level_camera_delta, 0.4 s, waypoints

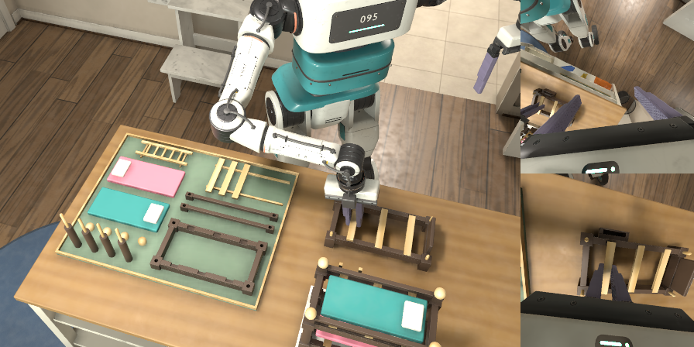R 252 1183 738, 18 98 -2, 94 -17 -28, 17. L 614 901 976, 0 100 0, 95 0 31, 128. Base. Camera 1235, 0 80 60, 100 0 0

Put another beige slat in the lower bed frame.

R498502502499500506491 L500500500 B500500500
